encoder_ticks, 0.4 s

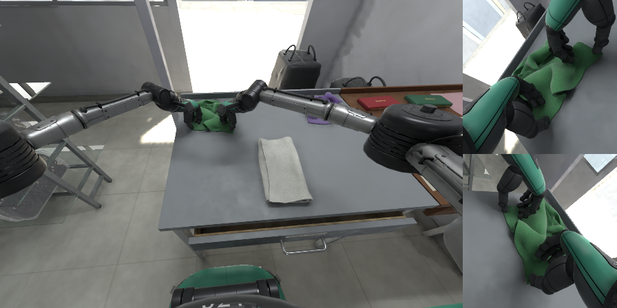R joints 85 27 -89 72 65 -43 23, 656 -43 825, 4 3 -100, 86 51 5, 32, tips 15 23 124, 21 70 125, 4 70 125, -13 71 122, -27 73 109. L joints 85 28 -90 62 80 -40 3, 682 94 816, 3 -2 -100, -84 55 -4, 24, tips 16 -29 124, 21 -67 125, 4 -69 125, -12 -63 121, -28 -65 109. Torso joints 220. Base. Head -5 42. Camera 147 -7 1265, 63 -6 -77, -9 -100 1
3010,2351,1038,2865,2788,1557,2306,32,15,23,124,21,70,125,4,70,125,-13,71,122,-27,73,109,3017,2362,1027,2757,2960,1595,2084,24,16,-29,124,21,-67,125,4,-69,125,-12,-63,121,-28,-65,109,220,0,0,2048,1991,2527

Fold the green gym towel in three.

2923,2447,1076,3002,2507,1705,2504,41,15,21,124,21,77,125,4,75,125,-13,74,122,-27,75,109,3013,2361,1025,2753,2960,1597,2081,27,15,-27,124,22,-67,125,4,-69,125,-12,-63,121,-28,-65,109,220,0,0,2048,1991,2528
